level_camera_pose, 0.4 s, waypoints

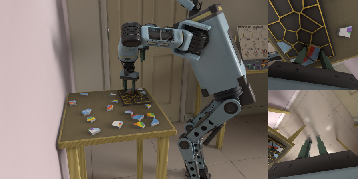R 61 391 1664, 0 100 -1, 39 1 92, 27. L -33 517 1362, 0 100 0, -92 0 40, 46. Base. Camera 542, 0 35 94, 100 1 0
R515598666500600499539501592027 L492629590500600500408500540046 B500500500

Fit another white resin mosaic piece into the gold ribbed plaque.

L491625590500600500407500538042
